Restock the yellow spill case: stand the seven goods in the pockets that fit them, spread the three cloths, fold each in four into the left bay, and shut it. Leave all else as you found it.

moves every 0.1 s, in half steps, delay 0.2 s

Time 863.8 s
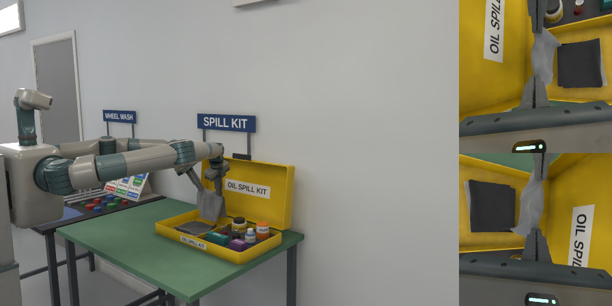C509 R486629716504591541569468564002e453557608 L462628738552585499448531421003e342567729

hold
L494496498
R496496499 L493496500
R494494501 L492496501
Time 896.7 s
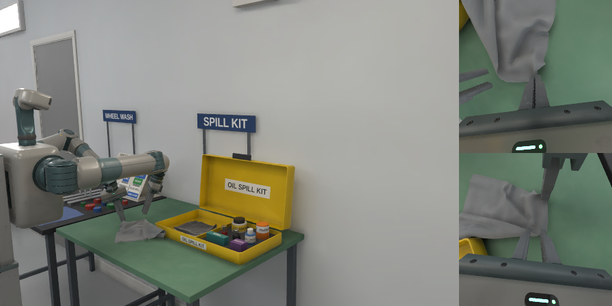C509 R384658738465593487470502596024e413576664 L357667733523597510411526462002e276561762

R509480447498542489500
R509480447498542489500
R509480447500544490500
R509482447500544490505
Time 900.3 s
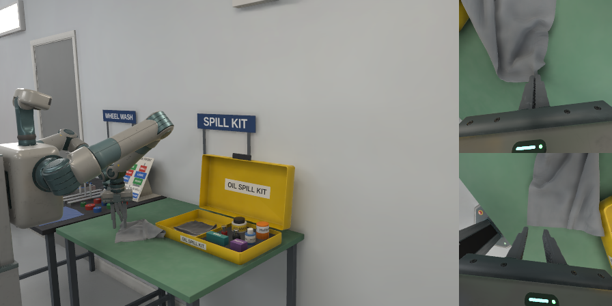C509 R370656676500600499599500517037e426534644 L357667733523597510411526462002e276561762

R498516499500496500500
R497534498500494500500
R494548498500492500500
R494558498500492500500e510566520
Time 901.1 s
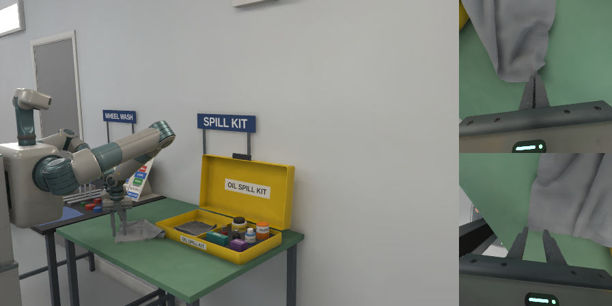C509 R369667676500600499597500523037e427544648 L357667733523597510411526462002e276561762

R500524497
R498518496
R500512497
R500508497
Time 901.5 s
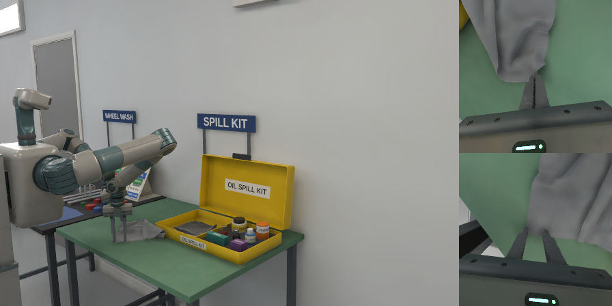C509 R369673676501600499597500523037e428552649 L357667733523597510411526462002e276561762

hold
R500508497500500500503
R500508497500500500503
hold
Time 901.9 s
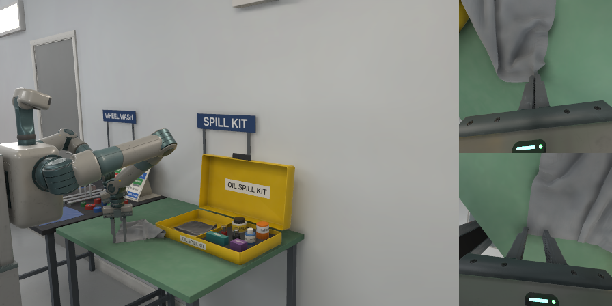C509 R369674676501600499597500524037e428553649 L357667733523597511411526462002e277561762

R500508497500500500497
hold
hold
R500508497500500500495
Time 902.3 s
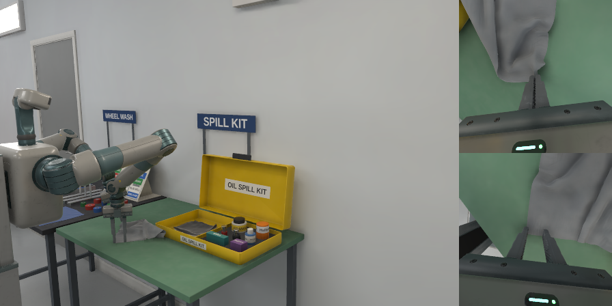C509 R369674676500600500597500524036e428553649 L357667733523597511411526462002e277561762

hold
R501508496500500500493
hold
R501508496500500500494
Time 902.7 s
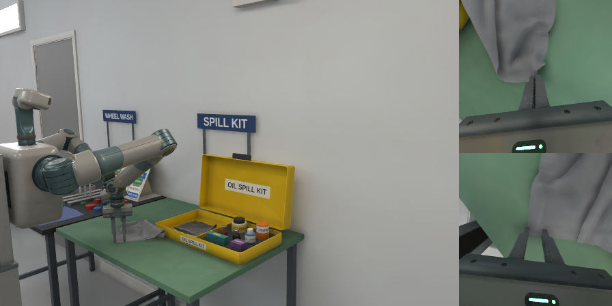C509 R369674676500600500597500524025e428553649 L357667733523597510411526462002e277561762

hold
R501508496498500499493
hold
R501508496498502499494
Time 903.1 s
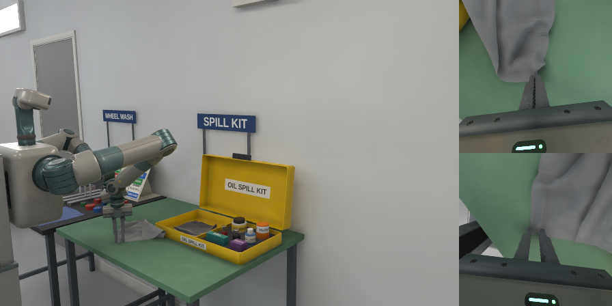C509 R369674676500600500597500524013e428553649 L357667733523597510411526462002e277561762

R501508496499502502494
R501508496499500502495
hold
hold
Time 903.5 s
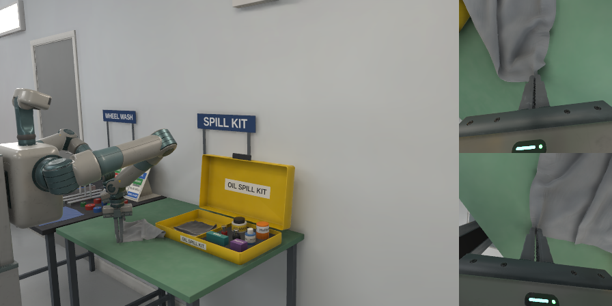C509 R369674676500600500597500523002e428553649 L357667733523597510411526462002e277561762

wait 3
R498504496 L498496499499502502500
R498496496 L497492500499504504500
R498484496500502500500 L496486502497508510500
R496470495 L493480502495510516500
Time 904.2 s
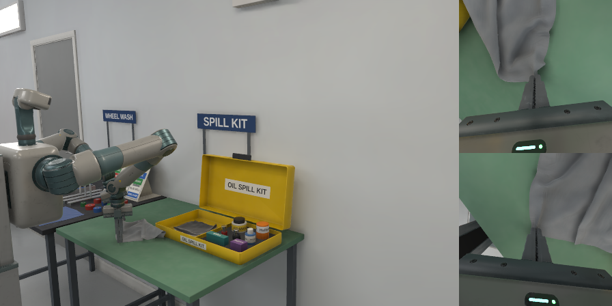C509 R369674676500600500597500524002e428553649 L357667733523597510411525463002e277561762

R495456496500502500500 L489476504493514520500
R495450496500502500500e498458489 L486474505492516524500
R495448496e496456489 L485472507492518524500
R494444498500502500500 L486468505492516524500
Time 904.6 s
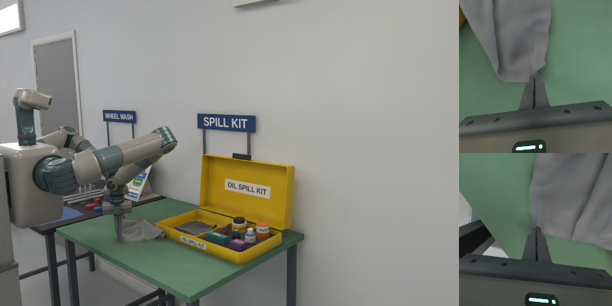C509 R368669676500600500597500523002e428550648 L356664734515599506407516468002e278557762

R496438499 L488456506493514520500
R497428500 L487440511494508515500
R499412504500498500500 L485418514
R500396507500494500500e497428463 L484400518499498504500e470446490
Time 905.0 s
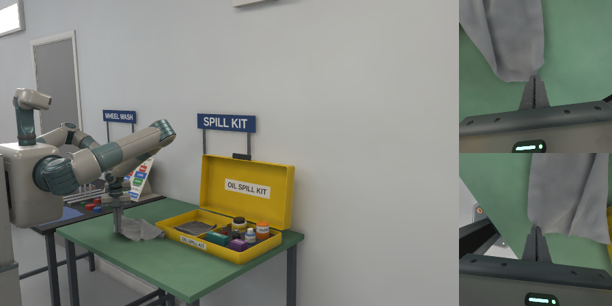C509 R368660676500600500598500522002e428542646 L354659736503600501403503476002e281552760

R502388514500492500500 L483390520500494503500e463442490
R507386518500490500500 L485386524502492501500e461444489
R515390526500488500500 L488388526500488500500e462448487
R521392535501488498500 L492392531501486498500e465452487
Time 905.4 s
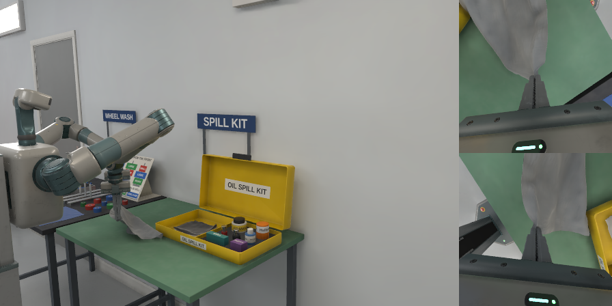C509 R368643678501600500597499525002e427531641 L351643739500600500403500475002e276544759

R528396543500486497500 L497396535501484498500e469456487
R532398551501484496500 L499396539502484497500e472460487
R537400554501482496500 L499398539502482497500e475462487
R537400557504480495500 L499398542502482497500e478464486
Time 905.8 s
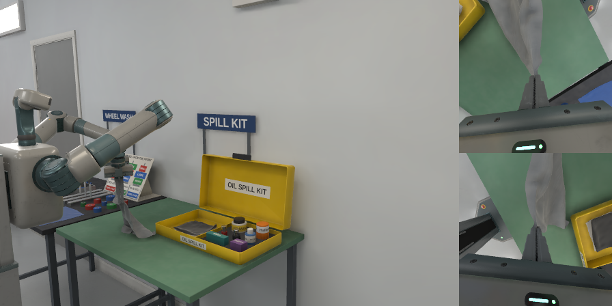C509 R371626684502600500595498532002e427521634 L350625745502600501405502468002e269536757

R537400557504480495500 L499400542502480497500e481466486
R538400556504480495500 L500400540502480497500e486466485
R538400556502482494500 L500400540502480497500e489466484
R540402557502482494500 L502402541504482495500e493466482
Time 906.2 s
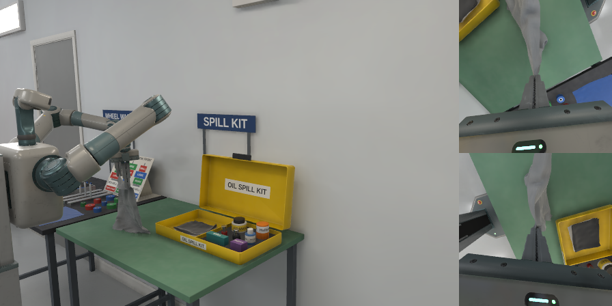C509 R378609694504600502591496542002e426516630 L350609752504600502409504458002e264529755

R542410561502482494500 L505408544504482495500
R547420564504480495500 L510416544504482495500
R553432569504480495500 L516430549504480495500
R560446574505482494500 L524444552505480494500
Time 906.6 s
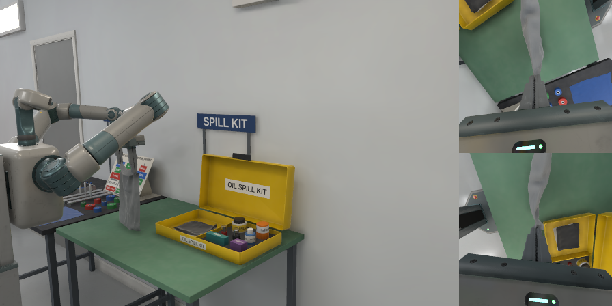C509 R384594704507600503586493551002e424513629 L351593759506600504414507449002e261524752

R565464580506482492500 L533462557508482493500e531490495
R570478584507482490500 L541476560508482493500e540494497
R575488587509482492500 L545486563509482492500e546498499
R578492590509482492500 L547492564509482492500
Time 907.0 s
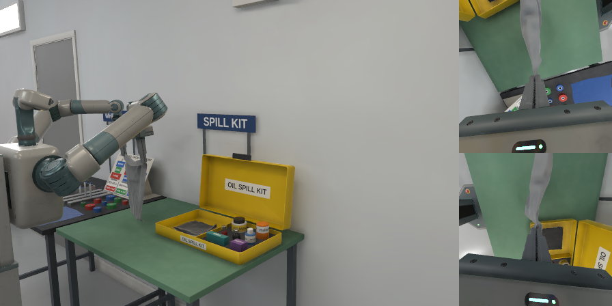C509 R394585717509599506579489560002e422514633 L355585768509599507421511440002e264521751

R580494591509482492500 L547492564509482492500
R580496591509482492500 L545494563509482492500
R571496582509484492500 L542494558508484493500
R562496571507486490500 L538494550508486493500
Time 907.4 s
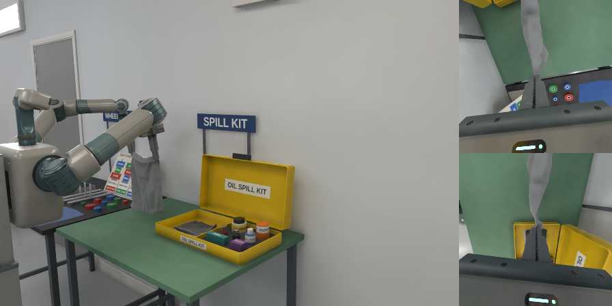C509 R407584732512599511572484567002e420519640 L363584779512599512428517433002e271521750

R545498550506490492500 L528494536506488495500e537504497
R531498533505492494500 L519496521
R517498515
L504496501
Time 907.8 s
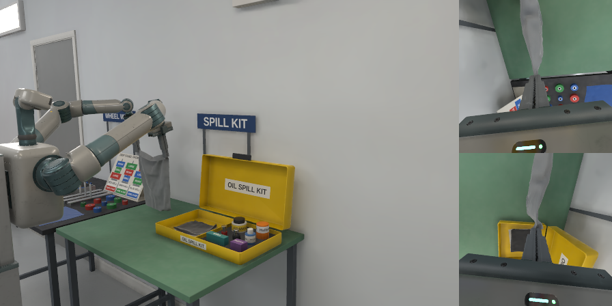C509 R417584744515598515566479572002e416525648 L369583788514598516434521428002e277523751

R503498500
R501498498 L501498498501498498500
L500498497
hold
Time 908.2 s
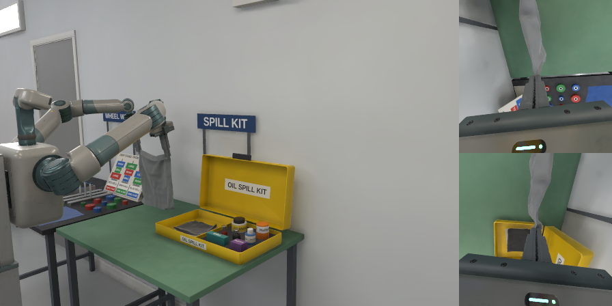C509 R418584745516598516565478573002e415526649 L369583789514598517435522428002e279522750

hold
hold
hold
L502496494
